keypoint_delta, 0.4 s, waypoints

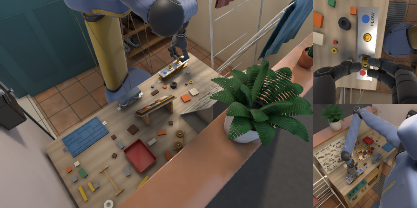R 149 903 951, 3 100 -3, -67 4 74, 13, tips 0 -19 158, 15 16 160, -15 16 160. Base. Camera 1009, 0 84 55, 100 -1 0

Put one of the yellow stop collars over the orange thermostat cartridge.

R501509501491501508507500490t500503499i500496498m500496498 B500500500
